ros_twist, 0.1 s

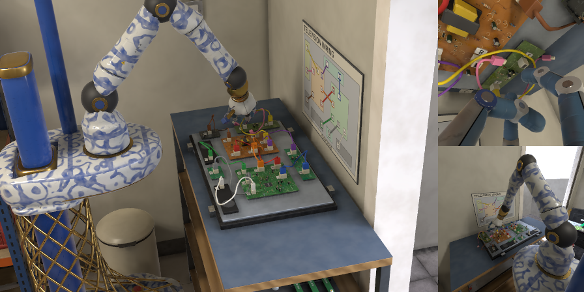R 541 105 95, 24 47 -85, -15 88 45, 33, tips 0 28 102, 20 11 146, -20 11 147. Base. Camera 107 -1742 1053, 15 86 -49, 98 -21 -6

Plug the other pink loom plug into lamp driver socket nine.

twist: {linear: {x: 0.018, y: -0.011, z: -0.062}, angular: {x: -0.09, y: -0.10, z: -0.04}}
gripper: {position: 0.033}
thumb: {thumb_x: 0.000, thumb_y: 0.000, thumb_z: 0.000}
index: {index_x: 0.000, index_y: 0.000, index_z: 0.000}
middle: {middle_x: 0.000, middle_y: 0.000, middle_z: 0.000}
cmd_vel: {linear: {x: 0.000, y: 0.000}, angular: {z: 0.00}}
